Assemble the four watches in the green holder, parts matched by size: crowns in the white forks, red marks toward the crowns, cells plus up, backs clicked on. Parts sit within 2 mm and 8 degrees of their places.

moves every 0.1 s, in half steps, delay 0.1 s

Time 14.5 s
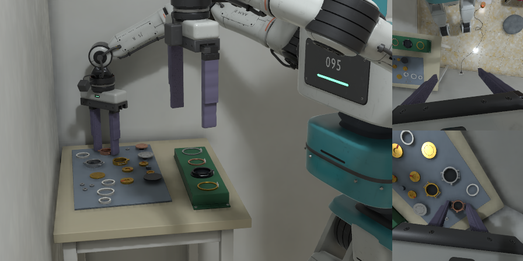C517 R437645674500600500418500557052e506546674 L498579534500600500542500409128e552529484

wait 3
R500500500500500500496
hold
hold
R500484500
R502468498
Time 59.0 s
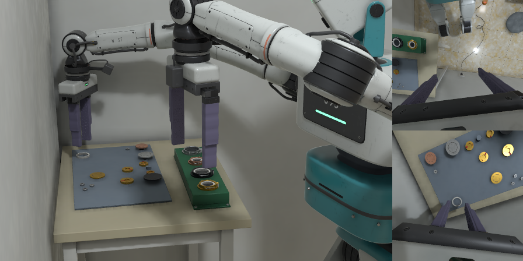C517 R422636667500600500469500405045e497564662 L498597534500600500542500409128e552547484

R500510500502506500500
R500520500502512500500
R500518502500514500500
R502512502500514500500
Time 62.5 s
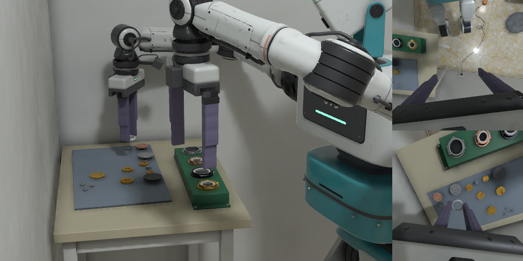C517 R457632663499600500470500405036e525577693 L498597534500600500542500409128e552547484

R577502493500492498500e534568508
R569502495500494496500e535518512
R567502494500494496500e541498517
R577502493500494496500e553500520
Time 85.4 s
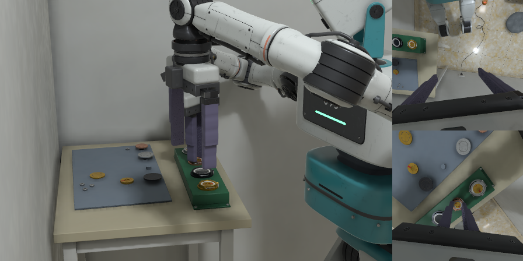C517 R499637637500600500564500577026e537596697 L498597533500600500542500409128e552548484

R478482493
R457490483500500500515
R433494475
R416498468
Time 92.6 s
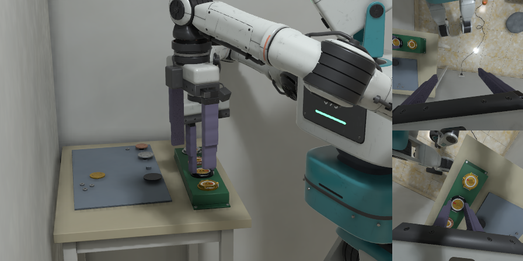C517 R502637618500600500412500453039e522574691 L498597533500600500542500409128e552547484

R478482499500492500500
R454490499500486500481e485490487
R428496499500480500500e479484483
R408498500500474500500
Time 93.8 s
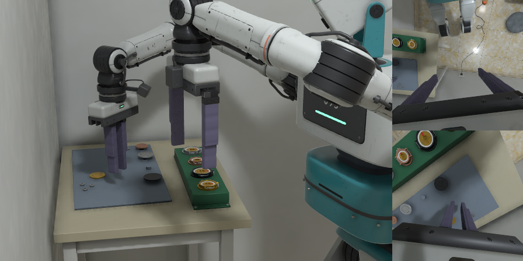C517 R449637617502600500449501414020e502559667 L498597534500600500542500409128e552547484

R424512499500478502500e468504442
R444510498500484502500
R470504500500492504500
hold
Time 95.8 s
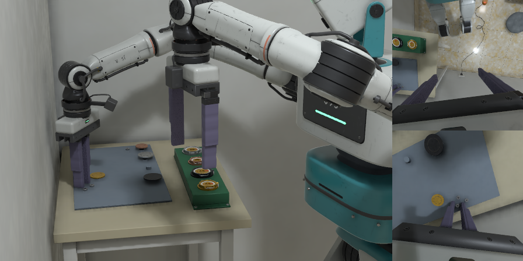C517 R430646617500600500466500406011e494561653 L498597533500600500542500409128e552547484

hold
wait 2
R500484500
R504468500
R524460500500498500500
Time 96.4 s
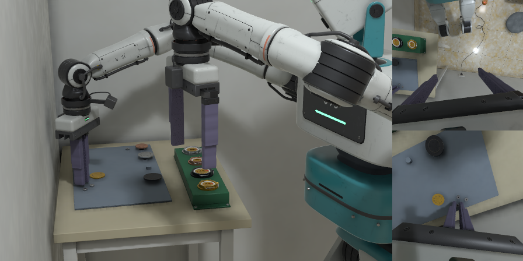C517 R430643617500600500466500406010e494560653 L498597534500600500542500409128e552547484

R548458501500494500500
R572460503500492500500
R592466502500490500500e546486567
R608478501500490498500e549498571
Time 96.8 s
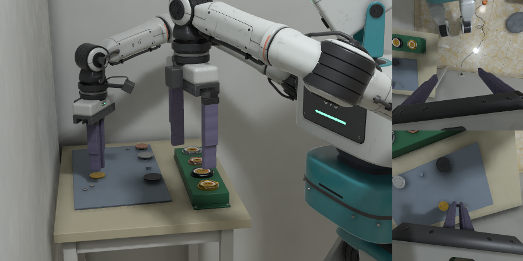C517 R443634617499600500471500404010e500555661 L498597533500600500542500409128e552547484

R616486500500488498500e550506567
R618494502500488498500e548518563
R618500502500488498500e544528559
R618500502500488498500e539536551
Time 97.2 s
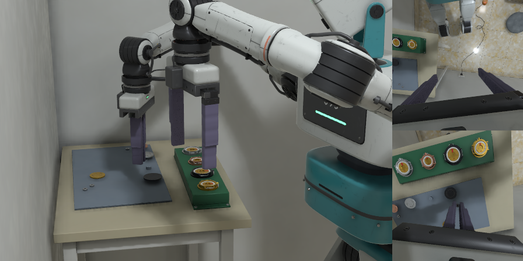C517 R468632617499600500480499402010e511556677 L498597533500600500542500409128e552548484

R618500502500488496500
R610502501500490496500
R596502500500490498500
R576500501500492498500
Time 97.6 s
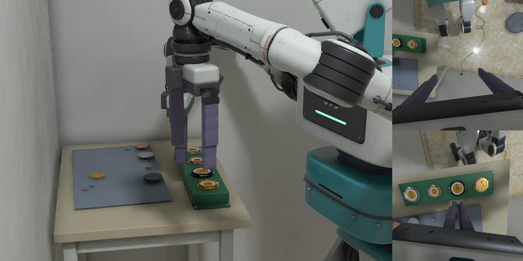C517 R493632618499600500488499401010e520565687 L498597534500600500542500409128e552548484

R556500502500494496500
R530502502
hold
hold
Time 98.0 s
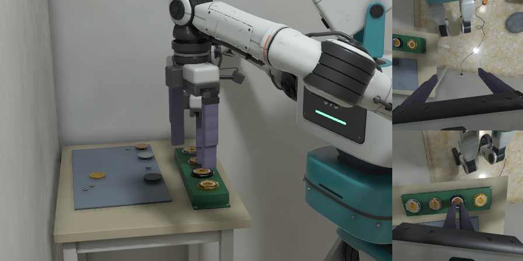C517 R503632618499600499492499400010e523570690 L498597533500600500542500409128e552548484

R500500500
hold
hold
R500514500
R500526500
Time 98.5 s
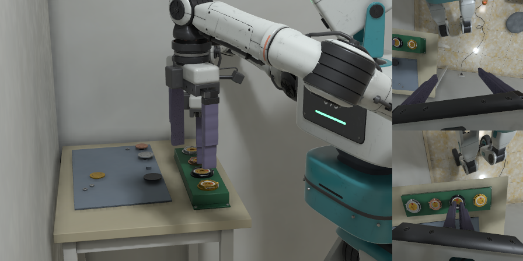C517 R503632618500600500492500400010e523570690 L498597533500600500542500409128e552548484

R500524500
R500516500
R502510500
R500504500500500500506
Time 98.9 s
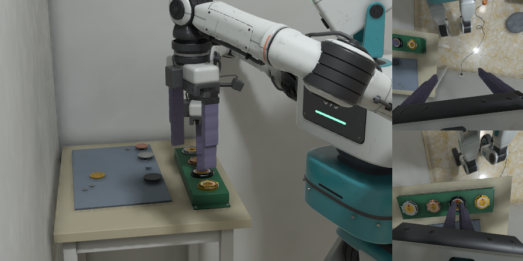C517 R503637618500600500492500400010e522571691 L498597534500600500542500409128e552548484

hold
hold
hold
hold
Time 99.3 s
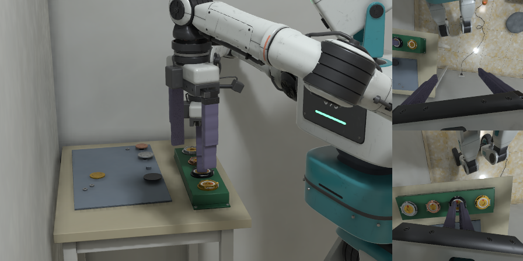C517 R503637618500600500492500400010e522571691 L498597533500600500542500409128e552548484

hold
hold
R500494500
R500490498
R499492486
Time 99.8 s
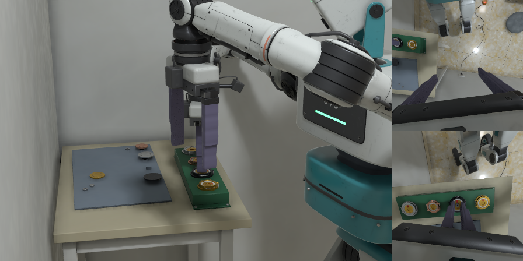C517 R503637618500600500492500400016e522571691 L498597533500600500542500409128e552548484

R498498476
R499508482
R500516494
R500512502
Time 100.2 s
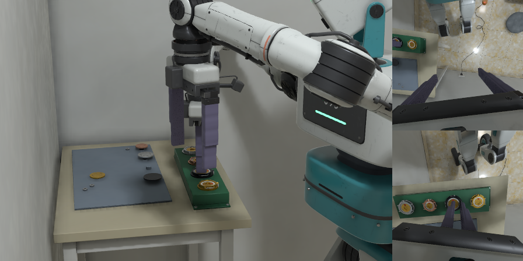C517 R502636614500600500492500400016e520565687 L498597533500600500542500409128e552548484

hold
hold
R500492500
R498480504
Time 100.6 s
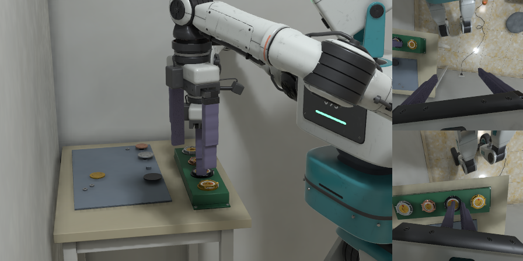C517 R502638614500600500492500400017e520565688 L498597533500600500542500409128e552548484

R487480519500504502500
R472488536500508500503
R456494555500510500500
R445496572502512500500
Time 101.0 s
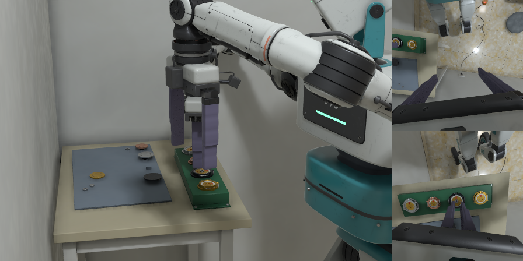C517 R499634618500600499489499401016e522570690 L498597533500600500542500409128e552548484

R438498584502514500500
R432500590502516500500
R430502592502518500500e516546505
R430506593502516500500e514524505
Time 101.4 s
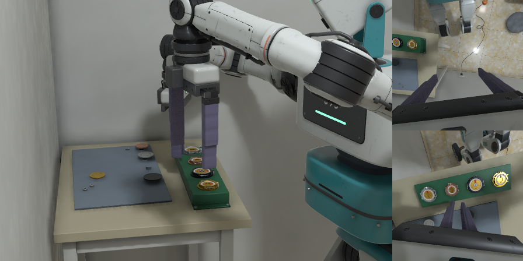C517 R486633636500600499478499402019e528588695 L498597534500600500542500409128e552548484

R430510593504516502500
R428512593504518502500
R428514593502518502500
R428516591502516502500
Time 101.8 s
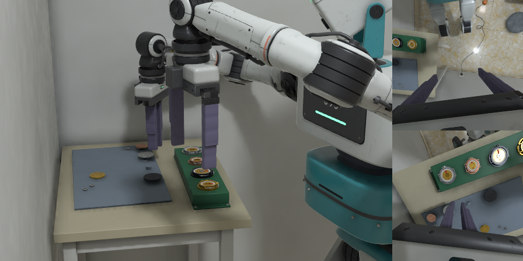C517 R470635656501600499466499406019e530591695 L498597533500600500542500409128e552548484

R432516586504514502500
R441514576504514502500
R452510561502510502500
R463506544502508502500
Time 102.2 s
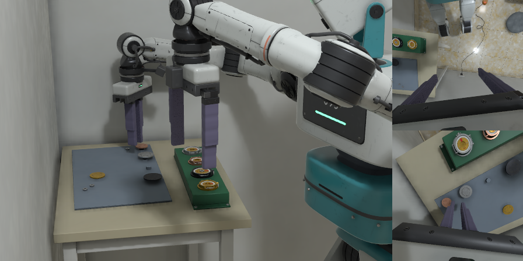C517 R456639675501600499455500411019e527585694 L498597533500600500542500409128e552548484

R478502523
hold
hold
hold
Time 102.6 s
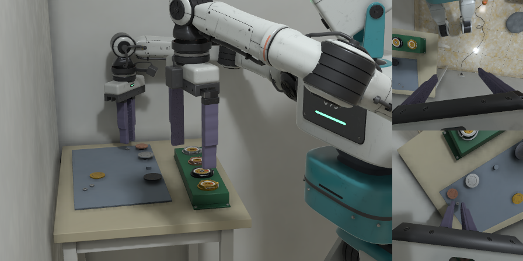C517 R451640681501600500452500412019e525580693 L498597533500600500542500409128e552548484

hold
R500516500
R500528500
R500526500
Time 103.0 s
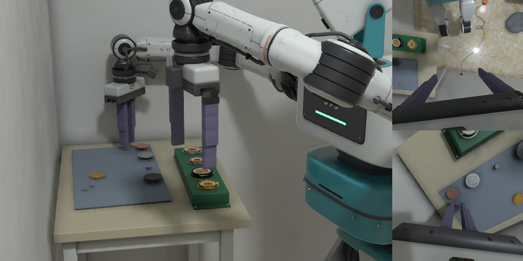C517 R451642681500600500452500412019e525580693 L498597533500600500542500409128e552548484

R498516500
R500508500
R500504500
R500502500500500500489
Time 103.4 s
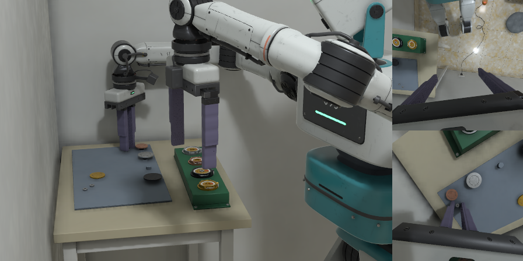C517 R451645681500600500452500412019e525581693 L498597534500600500542500409128e552548484

hold
hold
hold
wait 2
R500484500
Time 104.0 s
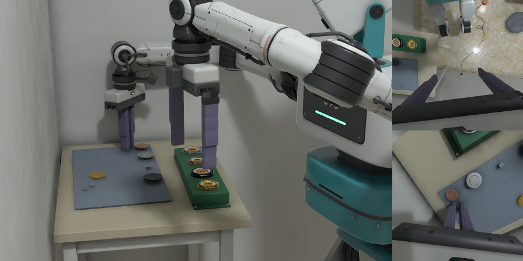C517 R451646681500600500452500412011e525581693 L498597533500600500542500409128e552548484

R502468498500498502500
R517460491500494502500
R535460480500488500500
R556462470500482498500
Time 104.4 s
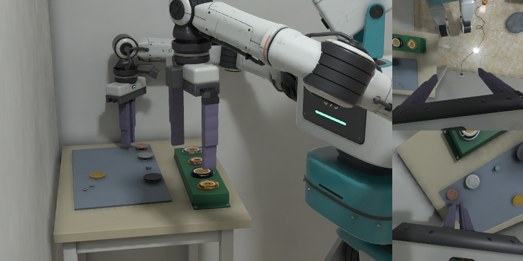C517 R453640680499600500454499411011e526583694 L498597533500600500542500409128e552548484

R571468463500478498500
R575478461500476498500e528550506
R573488463500474498500e537518513
R579494461500474498500e549500519
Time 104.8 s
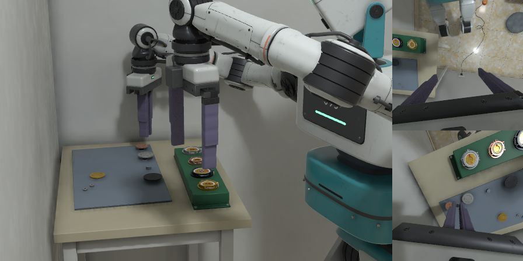C517 R467633672499600500468500405011e532596695 L498597534500600500542500409128e552548484

R585498456500472498500e553500520
R585500454500472498500e547498515
R579502457498474496500e539500511
R567502462498478496500e532498508
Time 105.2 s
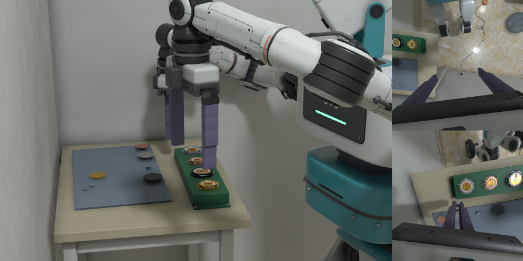C517 R485632663498600501489501401011e543597699 L498597533500600500542500409128e552548484

R552502471498482498500e526496506
R533502480498488498500
R515502491
hold
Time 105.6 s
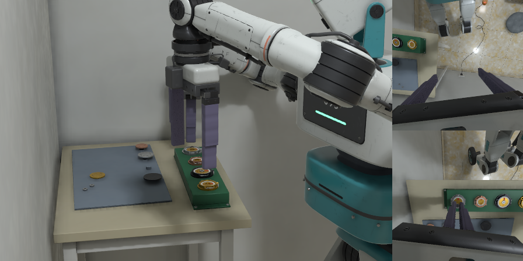C517 R496632657499600500502500400011e549597700 L498597533500600500542500409128e552548484

R500500500500500498500
hold
hold
R502514500
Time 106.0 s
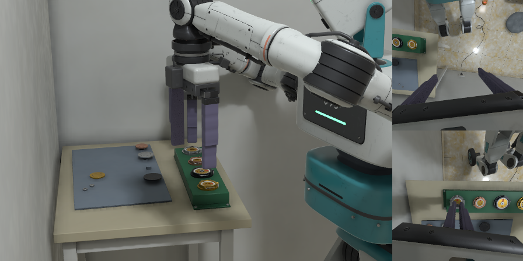C517 R496632657500600500502500400011e548597700 L498597534500600500542500409128e552548484

R502528500
R500526500
R500516500
R500508500
